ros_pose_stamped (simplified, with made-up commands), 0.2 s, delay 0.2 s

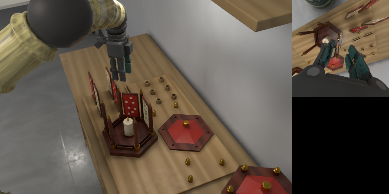R 735 -108 272, 0 0 -100, 81 59 0, 42. Base. Camera 274 -974 974, 41 64 -65, 81 -58 -5
pose: {position: {x: 0.7352, y: -0.1082, z: 0.2723}, orientation: {x: 0.455, y: 0.890, z: -0.002, w: 0.001}}
gripper: {position: 0.0420}
base: {forward: 0.0000, left: 0.0000, turn_left: 0.000}

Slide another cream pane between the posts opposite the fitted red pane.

pose: {position: {x: 0.7134, y: -0.0673, z: 0.2650}, orientation: {x: 0.579, y: 0.816, z: -0.002, w: 0.001}}
